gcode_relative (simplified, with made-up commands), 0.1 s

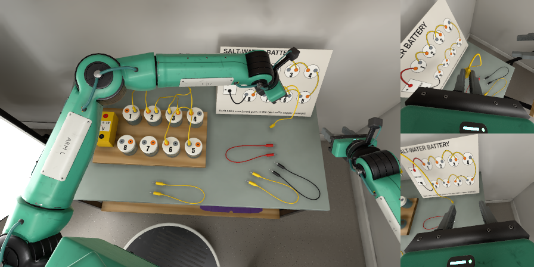R 707 -346 286, 66 32 -67, 44 -90 1, 56. L 744 -139 335, 38 -43 -82, -75 -66 0, 11. Base. Camera 236 -74 1062, 35 14 -93, 39 -92 1

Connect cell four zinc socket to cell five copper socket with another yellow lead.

T1 G91 G1 X0.7 Y13.1 Z-14.7 A0.0 B0.0 C1.2 S55.6
T2 G91 G1 X-0.2 Y0.6 Z19.1 A-2.8 B-2.4 C0.3 S0.0
